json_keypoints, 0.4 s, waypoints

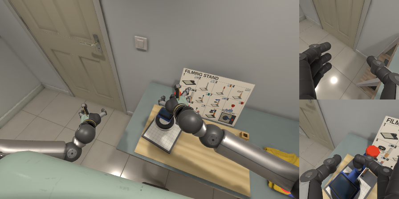R 543 32 1099, 77 37 -53, 46 -89 5, 25, tips 0 -24 145, 23 100 132, 0 18 144, -23 100 131. L 447 418 956, 72 39 -57, 48 -88 1, 69, tips 0 44 145, 23 -43 147, 0 -43 147, -23 -43 146. Base. Camera 121 20 1634, 58 15 -80, 25 -97 0
{"right": {"points": [451.3, -11.9, 1162.5, 533.2, 52.0, 1098.4, 553.6, 12.4, 1100.4], "thumb": [0.0, -24.4, 145.1], "index": [23.0, 99.9, 131.6], "middle": [0.0, 17.9, 144.0], "ring": [-23.0, 100.2, 131.3]}, "left": {"points": [360.7, 371.3, 1025.2, 468.7, 379.1, 956.9, 425.5, 457.4, 956.1], "thumb": [0.0, 44.4, 144.7], "index": [23.0, -42.8, 146.7], "middle": [0.0, -42.7, 146.7], "ring": [-23.0, -42.9, 146.4]}, "base": [0.0, 0.0, 0.000]}

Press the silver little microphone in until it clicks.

{"right": {"points": [452.0, -13.9, 1138.0, 530.4, 53.2, 1071.3, 554.6, 6.2, 1073.5], "thumb": [0.0, -24.2, 145.3], "index": [23.0, 103.8, 127.8], "middle": [0.0, 26.7, 148.6], "ring": [-23.0, 103.2, 128.4]}, "left": {"points": [361.7, 371.1, 1025.1, 469.7, 378.8, 956.6, 426.3, 457.5, 956.0], "thumb": [0.0, 45.1, 144.6], "index": [23.0, -43.1, 146.7], "middle": [0.0, -43.1, 146.7], "ring": [-23.0, -43.2, 146.4]}}
